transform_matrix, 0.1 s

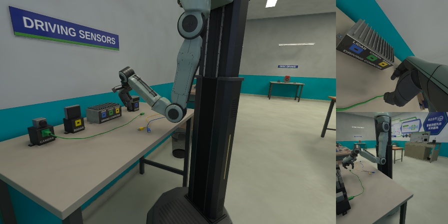R 254 -413 95, -33 -9 -94, 9 -99 6, 27, tips 19 24 149, 20 89 150, 8 52 90, -13 48 79. Base. Camera 601 628 351, -52 -81 -26, -85 53 3
matrix: 0.939 0.095 -0.331 0.254 0.069 -0.994 -0.088 -0.413 -0.338 0.060 -0.939 0.095; gripper: 0.027; thumb: 0.019 0.024 0.149; index: 0.020 0.089 0.150; middle: 0.008 0.052 0.090; ring: -0.013 0.048 0.079
base: 0.000 0.000 0.000

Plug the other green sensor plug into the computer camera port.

matrix: 0.879 0.196 -0.434 0.218 0.151 -0.979 -0.135 -0.430 -0.452 0.053 -0.891 0.087; middle: 0.008 0.053 0.089
